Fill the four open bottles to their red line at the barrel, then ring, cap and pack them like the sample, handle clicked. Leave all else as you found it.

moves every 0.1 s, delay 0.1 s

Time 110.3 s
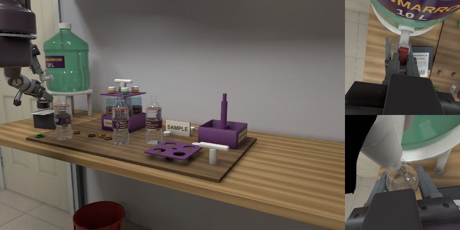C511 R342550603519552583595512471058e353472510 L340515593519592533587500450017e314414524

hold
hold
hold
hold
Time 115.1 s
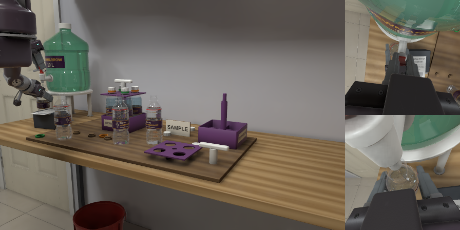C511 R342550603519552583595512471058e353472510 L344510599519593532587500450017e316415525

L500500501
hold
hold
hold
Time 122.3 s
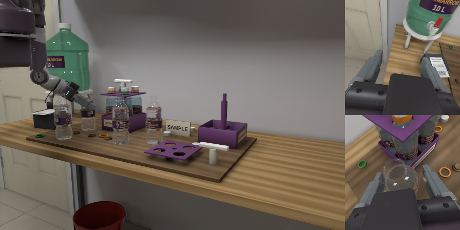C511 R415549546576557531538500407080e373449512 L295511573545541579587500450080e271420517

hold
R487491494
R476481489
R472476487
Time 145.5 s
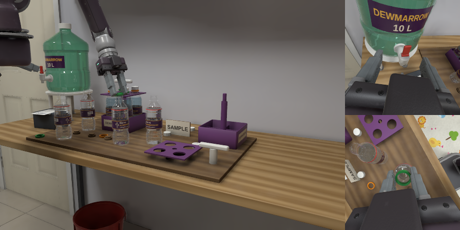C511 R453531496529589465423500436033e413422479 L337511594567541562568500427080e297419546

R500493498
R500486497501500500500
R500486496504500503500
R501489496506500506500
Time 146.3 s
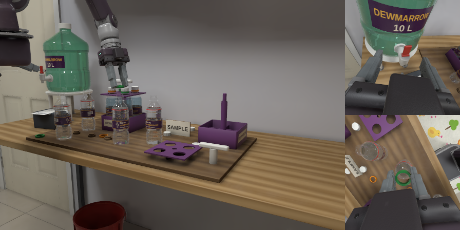C511 R454523495519596477423500436033e414413470 L337511595567541562568500427080e297419546

R500500498
hold
hold
hold
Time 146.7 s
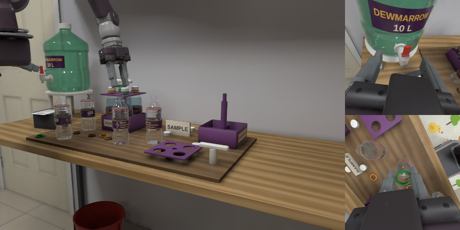C511 R454523495518596478423500436033e414413470 L337511595567541562568500427080e297419546

R499501498
R499504498500499500500
R499506498
R499506498
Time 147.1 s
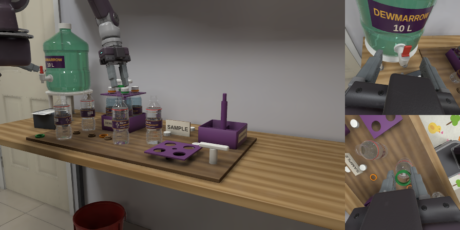C511 R454524495519596478424500435033e414414471 L337511595567541562568500427080e297419546

R499506497
R500506497
R500506498
R499506498
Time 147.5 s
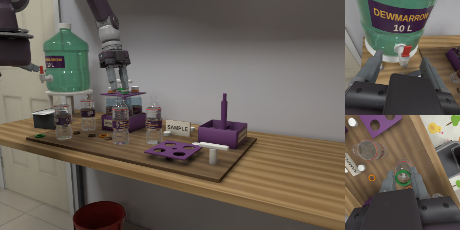C511 R454527495519596478424500435033e415415472 L337511595567541562568500427080e297419546

R499506498
R500505498
R499504499
R498503500
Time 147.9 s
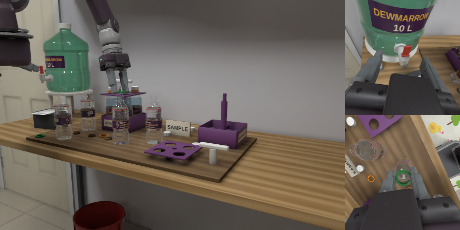C511 R454529495518596478424500435033e415417473 L337511595567541562568500427080e297419546

R498501500
R498500500
R498500500498500498500
R499501499493500494500
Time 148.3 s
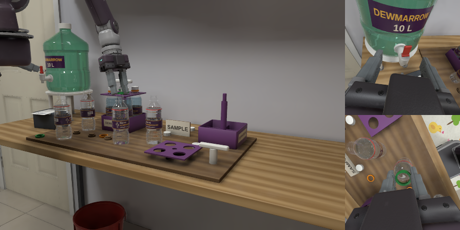C511 R454530495519596478424500435033e415417474 L337511595567541562568500427080e297419546

R499502499490500491500
R498502499489500490500
R498502499490500491500
R499503499492500492500
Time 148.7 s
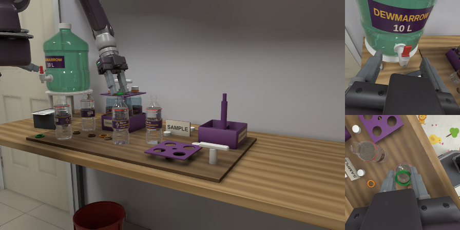C511 R453530496530588464424500435033e412422480 L337511595567541562568500427080e297419546

R499500497503500502500 L500500498
R499500496
hold
hold
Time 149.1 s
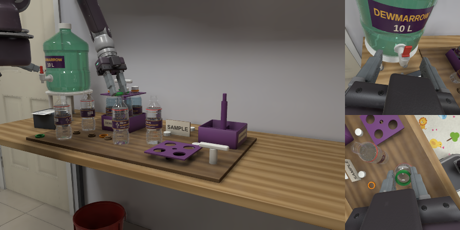C511 R453530496530589465424500435033e412422479 L337511595567541562568500427080e297419546

hold
hold
R500493498
R500486497501500501500
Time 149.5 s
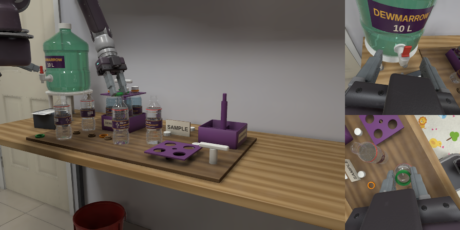C511 R453530496530589465424500435033e412421478 L337511595567541562568500427080e297419546

R500486496503500503500
R501490496506500506500
R502493496508500509500
R503494496509501509500
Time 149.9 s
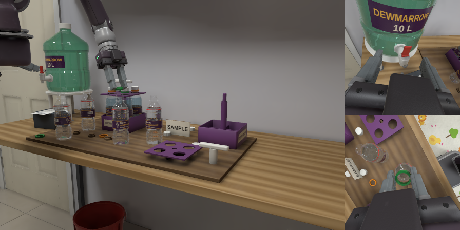C511 R453525495525592471424500435033e413415473 L337511595567541562568500427080e297419546

R502497497507501505500
R501499497
hold
hold
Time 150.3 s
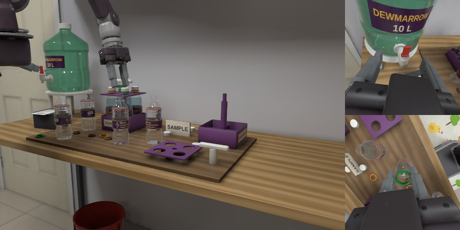C511 R454523495518596478423500436033e414413470 L337511595567541562568500427080e297419546

hold
hold
hold
R500500499
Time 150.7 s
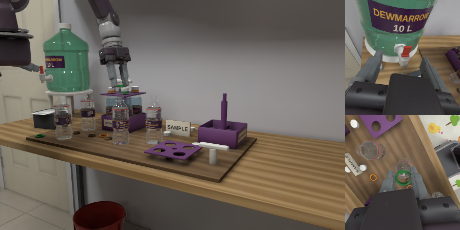C511 R454523495518596478423500436033e414413471 L337511595567541562568500427080e297419546

hold
hold
hold
R499501498499500499500
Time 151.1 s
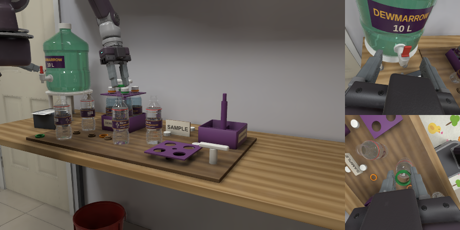C511 R455523495518596478423500436033e414413471 L337511595567541562568500427080e297419546

R498503499498500496500
R498504499498500494500
R498504500498499494500
R498504500497499494500
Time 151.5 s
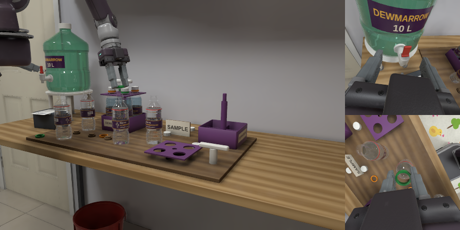C511 R454525495524594475424503436033e412415472 L337511595567541562568500427080e297419546

R498504500497500494500
R498503500498500494500
R498503499498500494500
R498504498499500496500
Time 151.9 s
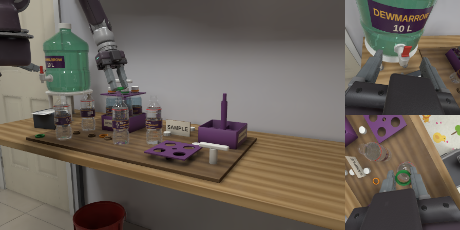C511 R453526496532590471424506435033e410418475 L337511595567541562568500427080e297419546

R499505498
R499506498
R500506498500500500500
R500506498
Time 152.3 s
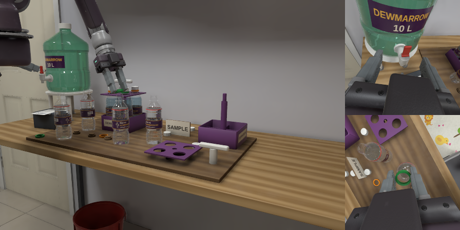C511 R453528496534589471424508435033e410420476 L337511595567541562568500427080e297419546

R500505498
R500503497
R501501496
R501500496
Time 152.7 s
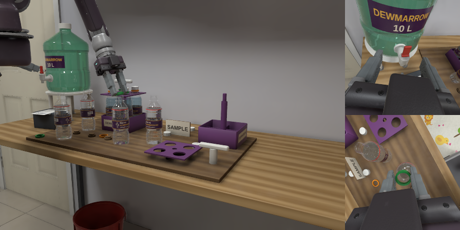C511 R453530496534589470424508435033e411421476 L337511595567541562568500427080e297419546

R501501496501500501500
R501502496505500505500
R500503497510500509500
R500504497512500510500
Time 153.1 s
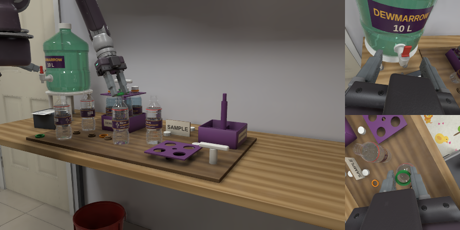C511 R454531495530592475424507435033e413419473 L337511595567541562568500427080e297419546

R500505497512500510500
R499505498510500509500
R499506499508500507500
R500506499505500504500
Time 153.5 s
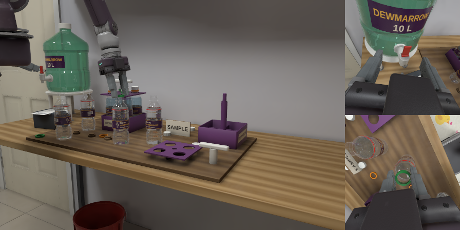C511 R454533495517598491423507437033e418416470 L337511595567541562568500427080e297419546

R499506498
R499505498501500500500
R499504498
hold
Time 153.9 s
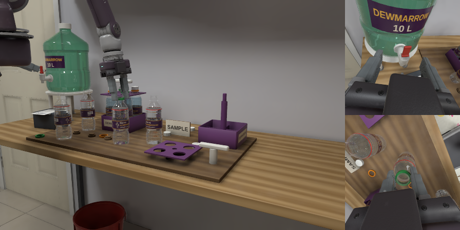C511 R454535495514599494423507437033e419417470 L337511595567541562568500427080e297419546

hold
hold
R499500498500500500513 L499487498
R499497498 L499473498
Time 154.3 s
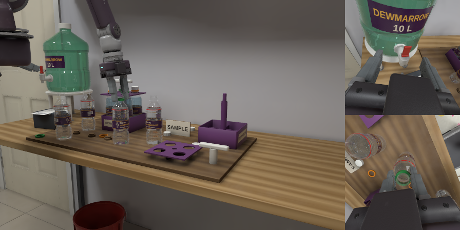C511 R454535495514599494423507437034e419417470 L337510595567541562568500427080e297417545

R498483498 L500463498
R496471501500497500500 L500459498
R489471511499490501500 L499463499
R480478523499482502500 L499472499
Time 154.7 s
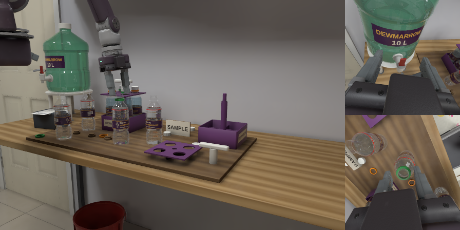C511 R453527496515599495425507434046e414410468 L337494594566542562568500427080e299402535

R470483537498473503503 L499486500
R464485547498466504500
R460486550498463504500
R459485550499462504500
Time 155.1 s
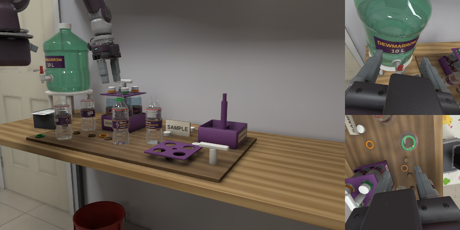C511 R440519514513599497459503409049e407407475 L337489595566542562568500427080e299400532

R458485549499462505500
R458485549499462505500 L499499497
R458485549499462504500
R458485549499462504500
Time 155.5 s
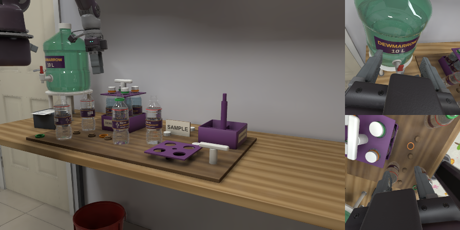C511 R423513536508600500515499401049e401407484 L337488594567541562568500427080e299399532

R458485549498462505500
R460486546498464505500
R466488539499469504500
R475491528500476503500
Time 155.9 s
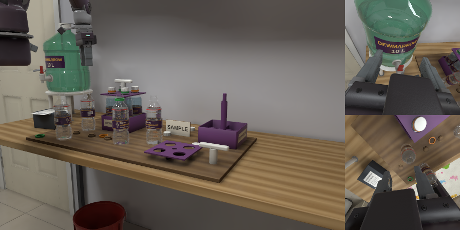C511 R406506558502600499565498424049e395412496 L337489595567541562568500427080e299399532

R486496514501487502500
R496500503501496501500
hold
hold
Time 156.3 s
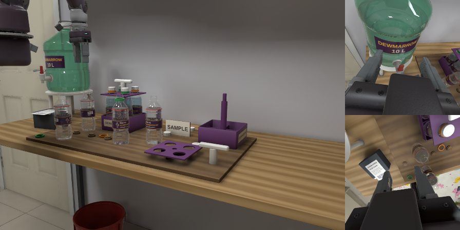C511 R401504564500600499576500435049e394411500 L337488595567541562568500427080e299399532

hold
hold
L500501498
L501500497
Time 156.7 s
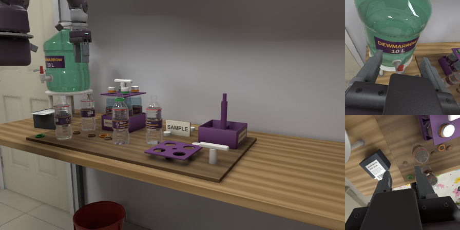C511 R401504564500600500576500435049e394411500 L337488595567541562568500427080e299400532

L501500497
hold
hold
hold
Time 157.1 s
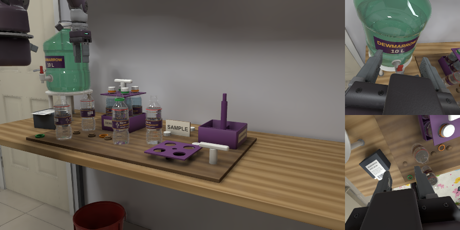C511 R401504564500600500576500435049e394411500 L337488594567541562568500427080e300399532

R500503497 L500502498
R500509497e504520512 L500508498e505514509
R500515498e504527512 L500515498e505520508
R500517498e504530511 L499517498e505522507
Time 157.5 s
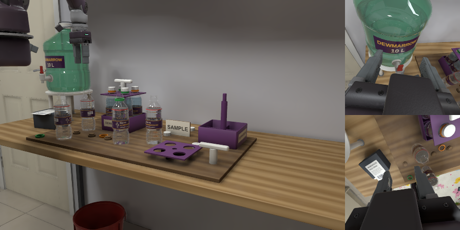C511 R401507564500600500576500435049e394414501 L337491594567541562568500427080e300403532

R500512498e504525510 L499512498e505517508
Le505511507
L500501497
hold
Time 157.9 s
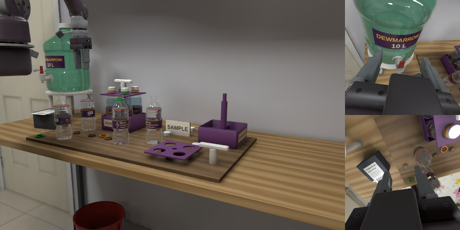C511 R401511564500600500576500435049e394418500 L337495594567541562568500427080e300406531

hold
hold
B500499500
B501494500
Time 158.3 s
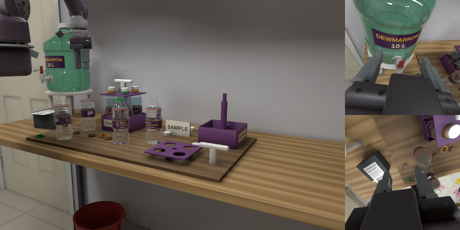C511 R401511564500600500576500435049e394418500 L337495594567541562568500427080e300406531

B502486500
B504477500
B505468501
B507460501
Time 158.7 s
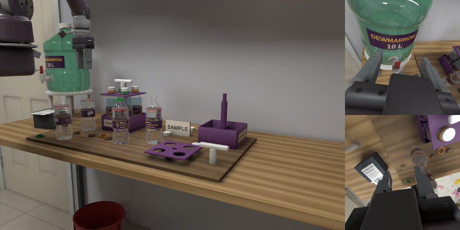C511 R407511562500600500576500435049e403417497 L344495592567541562568500427080e309406528

B508453500
B508447500
B509442501
B510438501
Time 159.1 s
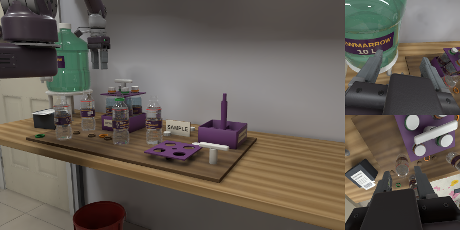C511 R428511554500600500576500435049e425418489 L364495584567541562568500427080e330406519

B511435501
B511433501
B511432501
B511432501
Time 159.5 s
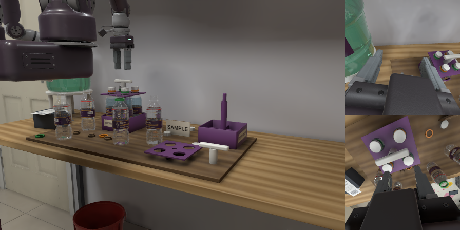C511 R455511544500600500577500436049e452418479 L392495574566541562568500427080e358406509

L499500498 B511434501
B510437501
B509442501
B509447500
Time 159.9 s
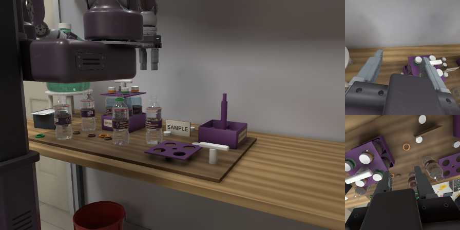C511 R482511534500600500577500436049e478418469 L418495563566541563569500427080e384406499

B508453500
B507459501
B505467501
B504476500
